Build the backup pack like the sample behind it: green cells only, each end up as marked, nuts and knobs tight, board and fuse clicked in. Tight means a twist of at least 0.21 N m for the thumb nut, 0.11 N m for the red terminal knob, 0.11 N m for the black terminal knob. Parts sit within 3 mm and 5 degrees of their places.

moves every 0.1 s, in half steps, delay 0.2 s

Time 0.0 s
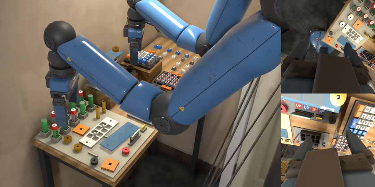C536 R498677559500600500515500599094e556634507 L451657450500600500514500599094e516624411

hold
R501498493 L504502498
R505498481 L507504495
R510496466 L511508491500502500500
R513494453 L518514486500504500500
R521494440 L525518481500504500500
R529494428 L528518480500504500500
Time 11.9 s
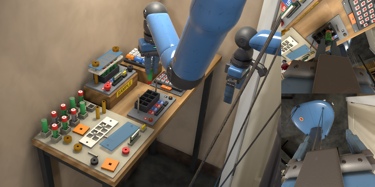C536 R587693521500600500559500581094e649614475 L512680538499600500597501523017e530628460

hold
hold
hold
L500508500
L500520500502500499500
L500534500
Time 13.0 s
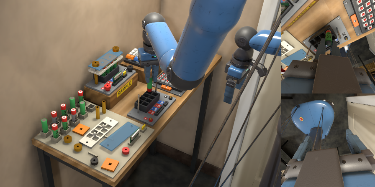C536 R587693521500600500559500581094e649614475 L512691538500600501597499523017e529628460

L500528500
L500520500
L500510500
hold
hold
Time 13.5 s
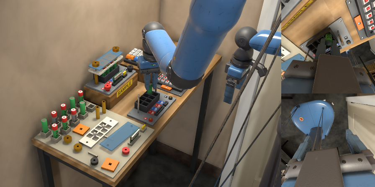C536 R587693521500600500559500581094e649614475 L512698538500600501597500523017e529628460

L500502500500500500510
L500502500500500500506
hold
hold
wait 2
L500492500
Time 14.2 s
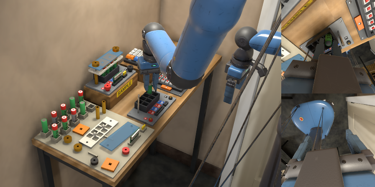C536 R587693521500600500559500581094e649614475 L512699538500600501597500523023e529628460

L502480499
L492472493500498500506
L475464480500492500500
L454468464500484500500
L436482452500476500500
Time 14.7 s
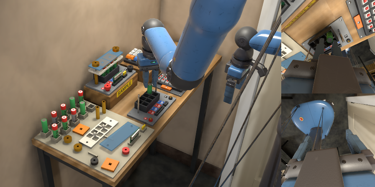C536 R587693521500600500559500581094e649614475 L509693536500600501597500526029e529629458

L425492446499470498500
L424496447499466498500
L424500451498464501500
L424500460498466501500
L423500466498466501500
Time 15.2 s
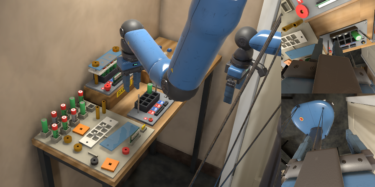C536 R587693521500600500559500581094e649614475 L489690522501600501585499552029e524631450

L420500469498466501500
L416500474498466501500
L411500477500466500500
L414500478501472502500
L423498482499478503500
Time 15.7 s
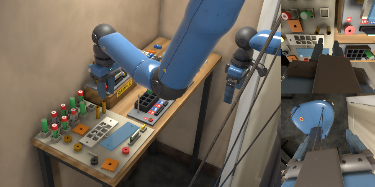C536 R587693521500600500559500581094e649614475 L467690514501600501564499577029e516629451

L439498486498484501500
L459498493500490500500
L479500496
L492500498
hold
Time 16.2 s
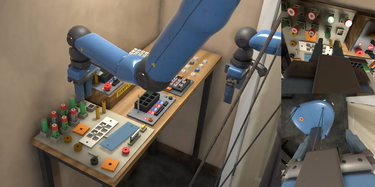C536 R587693521500600500559500581094e649614475 L452690511500600500553499585029e508626454

hold
hold
L503506501
L503512501
L503520498
L503524498
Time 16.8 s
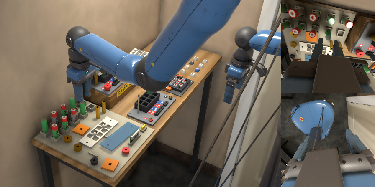C536 R587693521500600500559500581094e649614475 L452692511500600500553500585029e508626454

L502526499
L500524500
L500520500
L500514500
L500508500
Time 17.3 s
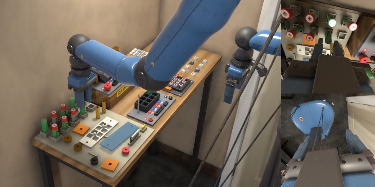C536 R587693521500600500559500581094e649614475 L452698510500600500553500585029e507625454

hold
hold
L500498500500500500484
hold
hold
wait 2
